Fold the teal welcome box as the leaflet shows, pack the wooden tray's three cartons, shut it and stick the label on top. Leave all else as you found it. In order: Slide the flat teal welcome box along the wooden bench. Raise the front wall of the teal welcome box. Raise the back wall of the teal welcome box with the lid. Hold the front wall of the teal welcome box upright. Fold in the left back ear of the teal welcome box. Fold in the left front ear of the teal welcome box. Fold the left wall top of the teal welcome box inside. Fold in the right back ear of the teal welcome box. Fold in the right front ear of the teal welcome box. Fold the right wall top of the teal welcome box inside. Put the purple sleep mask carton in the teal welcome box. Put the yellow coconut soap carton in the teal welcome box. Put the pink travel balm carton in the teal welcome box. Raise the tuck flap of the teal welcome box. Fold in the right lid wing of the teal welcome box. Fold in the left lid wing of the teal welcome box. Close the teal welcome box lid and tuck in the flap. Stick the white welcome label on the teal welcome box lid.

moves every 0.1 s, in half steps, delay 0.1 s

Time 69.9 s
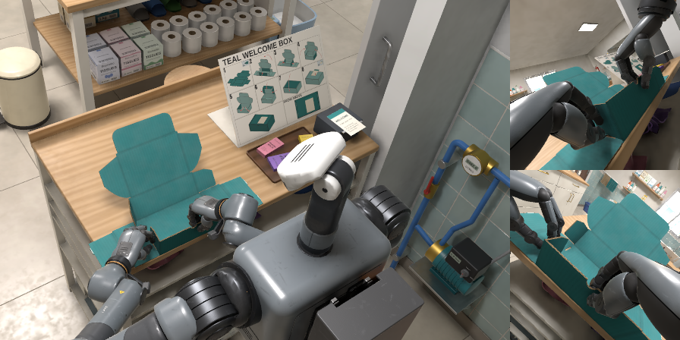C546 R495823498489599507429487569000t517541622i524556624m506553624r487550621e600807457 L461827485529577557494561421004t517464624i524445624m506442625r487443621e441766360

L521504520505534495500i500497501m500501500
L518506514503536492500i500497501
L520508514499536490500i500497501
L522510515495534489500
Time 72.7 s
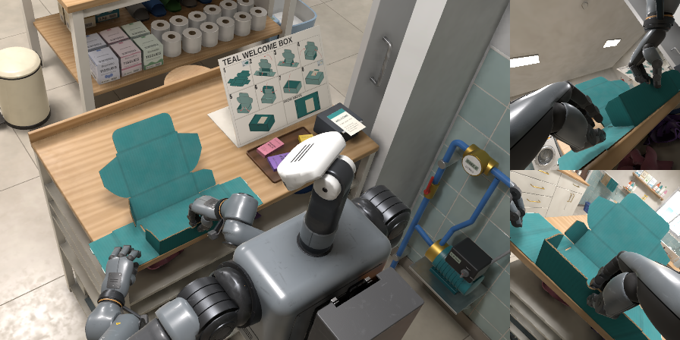C546 R495823498489599506429488569000t517541622i524556624m506553624r487549621e600807457 L452826469515562577506577437011t517467624i525439625m506440625r486439621e445762349

L507520455527480505500t500511500i501489500m500489500r499490500
L507516471519486504500t500513500i501487500m500487500r499489500
Li501491500m500491500r499492500
hold
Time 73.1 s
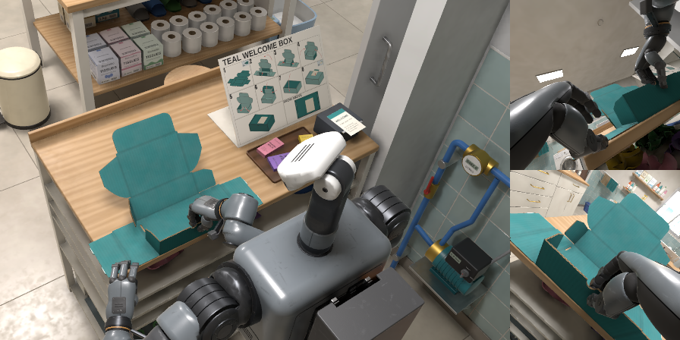C546 R495823498489599506429487569000t517541622i524556624m506553624r487549621e600807457 L453829459501546589510588454035t517479624i526427625m506427624r485428621e452767343

Lr500498500
hold
R503508496 L503500496
R514506480 L514500480
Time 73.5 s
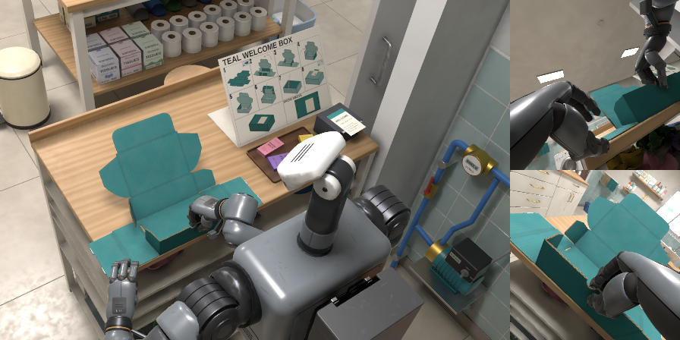C546 R495823498489599506429487569000t517541622i524556624m506553624r487549621e600807457 L453829459501546589510588454040t517481623i526425625m506425625r485425621e452768344

R524502467 L522500467500498500500
R527500460 L527500460
R529500460500498500500 L529500458
R527500460 L529500458e504482483
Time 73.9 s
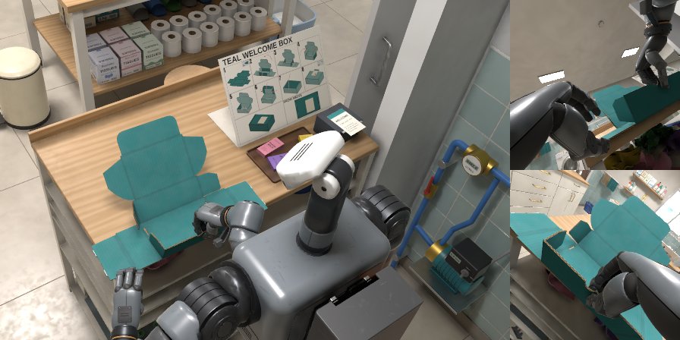C546 R500823492489599506429488569000t517540623i524555624m506552624r487548620e605807453 L458829452501546589511588454040t517482623i526425625m506425625r485425621e454765340

R522500467 L524500467502498500500e503486488
R512500482 L512500484
hold
hold
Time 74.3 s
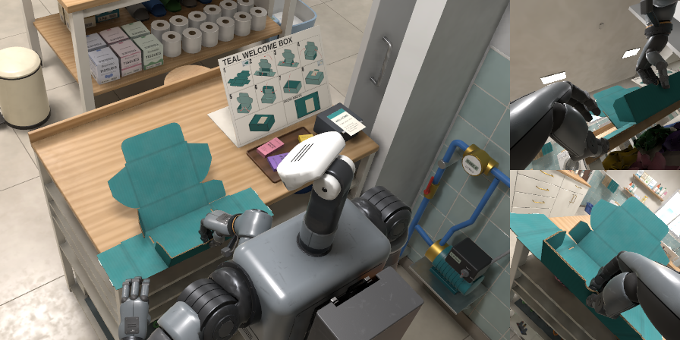C546 R504823486489599506429487569000t517540623i524555624m506552624r487548620e610807449 L462829447500546589511588455040t517482623i526425625m506425625r485425621e454763337

L500500500
hold
hold
R500500498 L502498498
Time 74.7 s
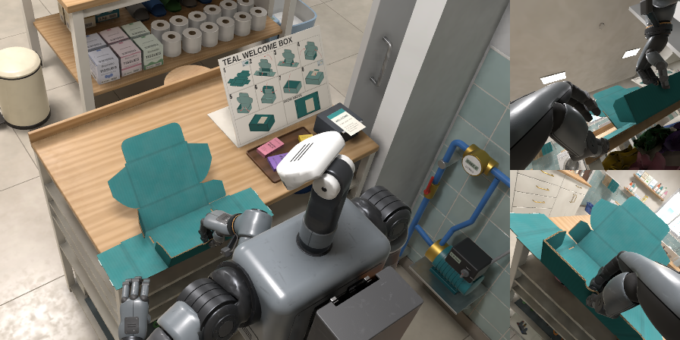C546 R503823486489599506429488569000t517540623i524555624m506552624r487548620e610807449 L462829447500546589511588455040t517482623i526425625m506425625r485425621e454763337

hold
hold
L491482525500502500500t500501500i500499500m500499500r500499500
L482472547502502502500t500506500i501494500m500493500r499494500
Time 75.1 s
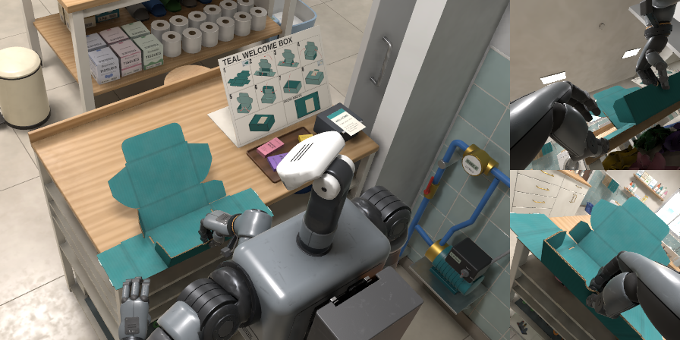C546 R503823486489599506429488569000t517540623i524555624m506552624r487548620e610807449 L462829446500546589511588455040t517482623i526425625m506425625r485425621e454762337

R500502500 L489502542509492505500t500507500i501493500m500492500r499493500
L501538526515480506500m500494500
L503536526517478506500r500497500
L494518537517484506500
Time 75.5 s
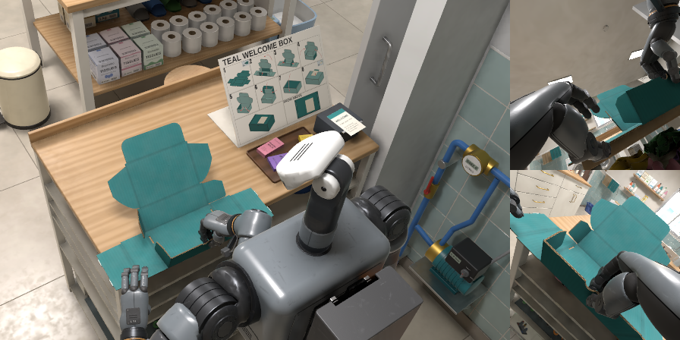C546 R503823486489599506429488569000t517540623i524555624m506552624r487548620e610807449 L460830455491539592511592462053t517488623i527418625m506418625r484418621e457770340

L484506546515490506500t500501500
L479498545511496505500
R500500500 L483476528508510501500
L489452507508522499500
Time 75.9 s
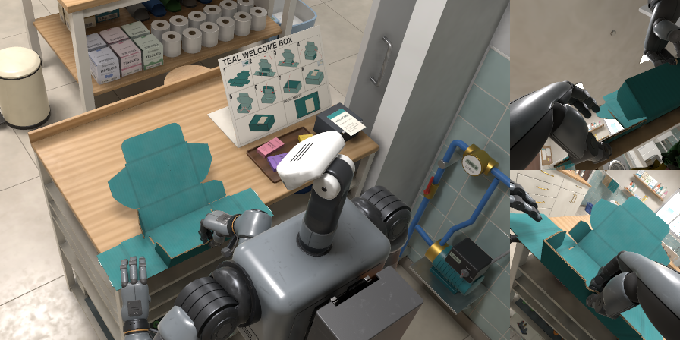C546 R503823486489599506429488569000t517540623i524555624m506552624r487548620e610807449 L456830464485528595509596473055t517489623i527418625m506418625r484417621e461782346

L483440492500530496500
L474438489491532493500e441416493
L482430498487532492500t500497500
L499424510487532492500
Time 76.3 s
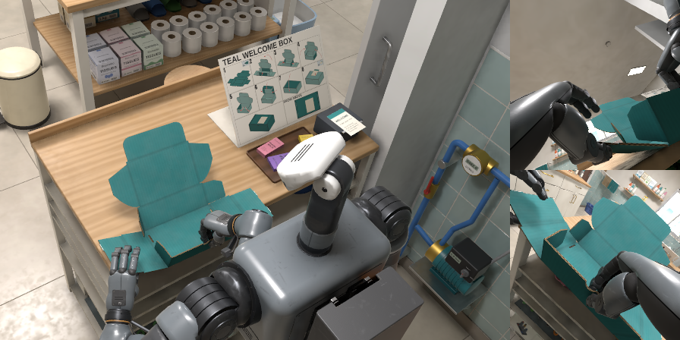C546 R503823486488599506429487569000t517540623i524555624m506552624r487548620e610807449 L453818463507531595507595469057t517491623i527418625m506418625r484417621e451770346

L523428523487532492500t500496500
L538438532489530493500
L547456537491526495500t501496500
L549474538495522495500
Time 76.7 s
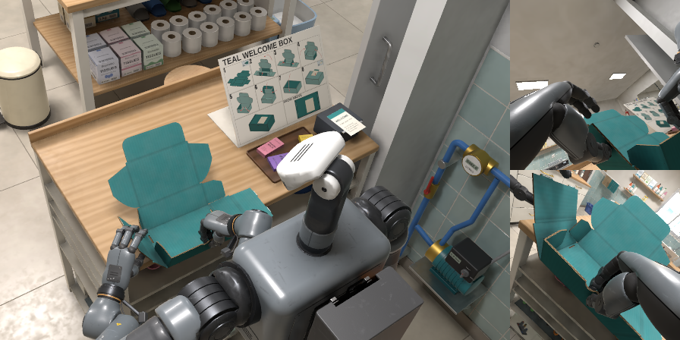C546 R503823486488599506429487569000t517540623i524555624m506552624r487548620e610807449 L459804468530538588504591459056t516490623i527418625m506418625r484417621e443756348

L551486538497518494500
L549492536497516494500t501497500
L546498533496516497500
L540504527496516497500
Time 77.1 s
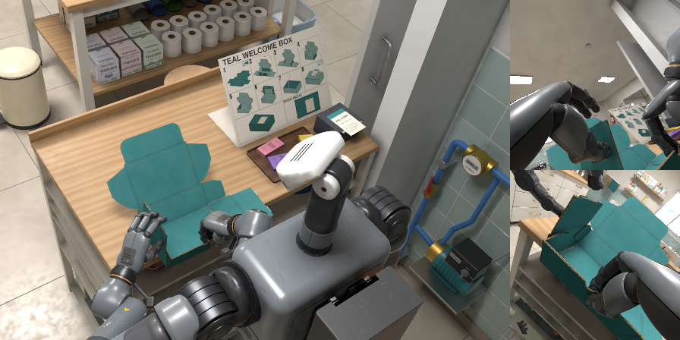C546 R503823486489599506429488569000t517540623i524555624m506552624r487548620e610807449 L470801476543539582502590456054t516488623i527418625m506418625r484417621e442759353

L504504503498506498500
L469504480500496500500
Rm500491495 L452504468500492502500t502500501e496466482
L449504466499492504500
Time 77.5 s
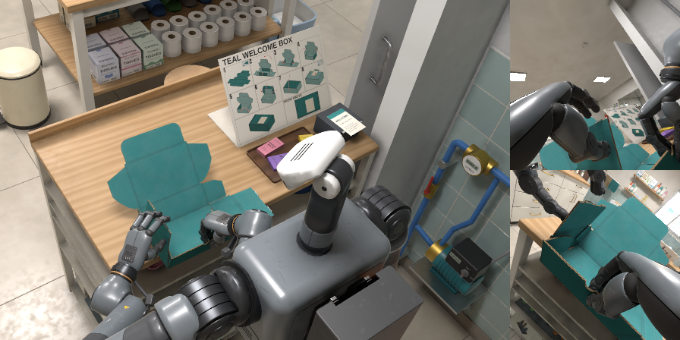C546 R504823486489599506429488569000t517540623i524555624m506552624r487548620e610807449 L469802475545540580501589454052t517486623i527418625m506418625r484417621e441759355

L450506468499492504500t501502500
L450510468497492504500
L441516463493492505500
L432522458489494507500t499501500
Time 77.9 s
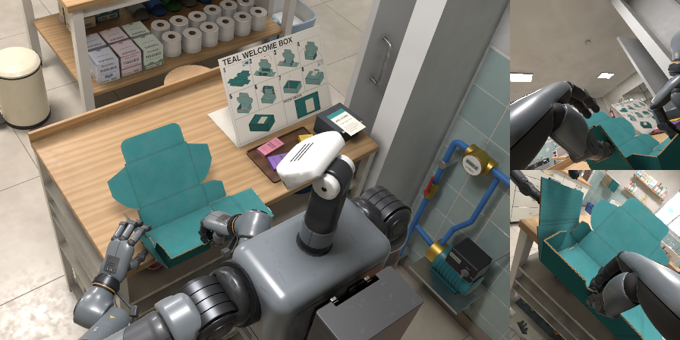C546 R503823486489599506429488569000t517540623i524555624m506552624r487548620e610807449 L458803468539544581500588452054t518488624i527418625m506418625r484417621e440752351

L430530458483502510500
L435536462481506510500
L459526477487504508500
L485510494494502503500
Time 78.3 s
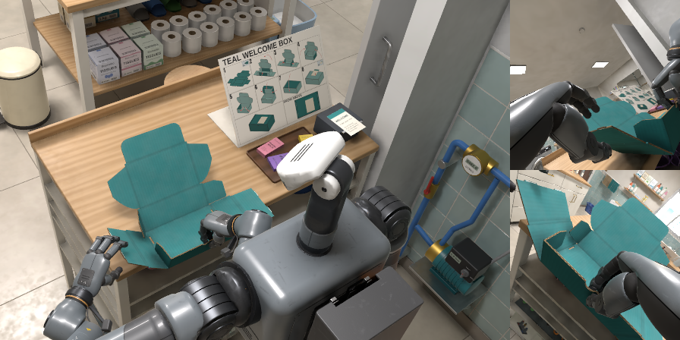C546 R503823486489599506429488569000t517540623i524555624m506552624r487548620e610807449 L445809460536554576495582444055t517489624i527418625m506418625r484417621e439745350

hold
hold
L502498500
hold
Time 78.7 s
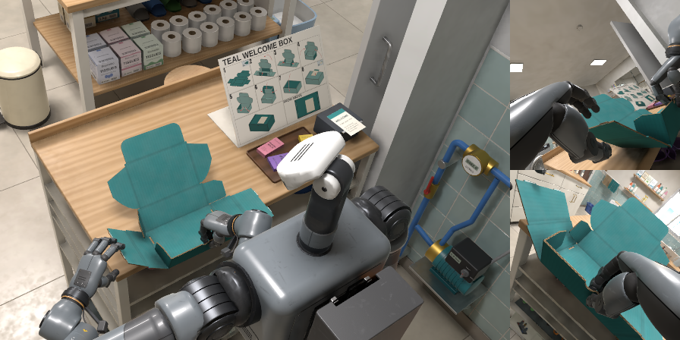C546 R504823486489599506429488569000t517540623i524555624m506552624r487548620e610807449 L443810459536556574494581442055t517489624i527418625m506418625r484417621e439744350

R502510498506498503500 L497506494503498508500t500499500m500501500r500501500
R507526493517496510500 L494518483509498521500
R511538491524496515500 L491524475514496533500t500498500i500501500
R511540491526496517500 L491526475517496536500t500493500i500504500m500502500
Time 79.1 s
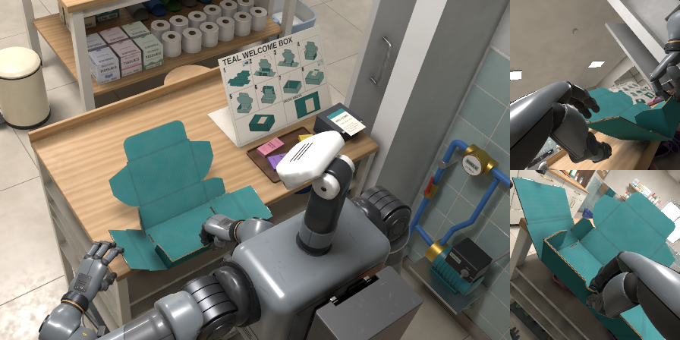C546 R504826485484598514428479566000t517540623i524555624m506552624r487547620e614806448 L442813457530557577486582445054t517489624i527418625m506418625r484418621e440745349

R507542493526496517500r500495497 L489524477516498534500t500498500i500501500m500501500r500501500
R504542498527498519500 L487524477518498532500t500491499i500505500m500504500
R502538500527498519500e526488483 L487524479518500532500t500501500i500500499m500501500r500502500
R502532500527498519500e519490492 L486522482518502532500t500502500i500500499
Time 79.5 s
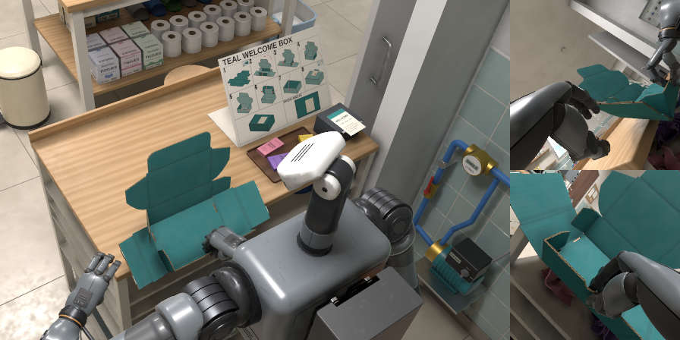C546 R505834485471590532432457559000t517540623i524555624m506552624r487547619e624802443 L439818452514552584465582455045t517482624i526422625m506421625r484419621e441748347

R500530500527500519500t504534482r500497498e513494504 L486520486520504532500t500503500i500499500m500501500r500502500
R500528502526500517500 L486518486520504532500m500501500
R498522502520498514500 L485516490518508532500t500498500i500501501r500502500
L483510494514512531500t500499500e496516515
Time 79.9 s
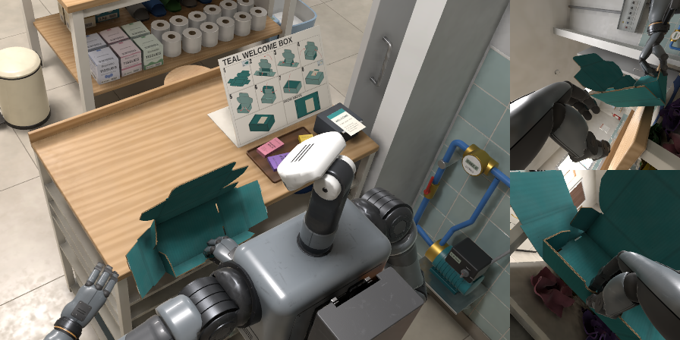C546 R505838484459577549439437548000t517540623i524555624m506552624r487547619e627801444 L436821448505542591445577468047t517485624i526421625m506422625r485421621e443753347

R499506504 L484506500508514531500t500498500i500501500m500501500e490504517
L484500504500518530500t500501500i500501500
L484490518489520528500t500501500
L485472538481518525500t500501500
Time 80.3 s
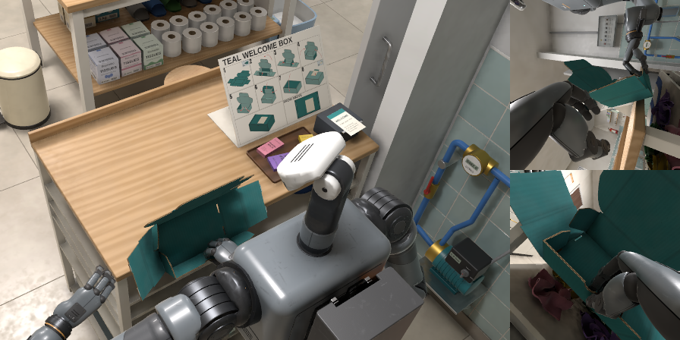C546 R505839484457575550440435546000t517540623i524555624m506552624r487547619e628800447 L433822448507540591425563478045t517484624i526422625m506422625r485422621e441754350

L485456556472514520500
Rr500498499 L484446568468510516500
L485442572465506514500
L487440574463502513500
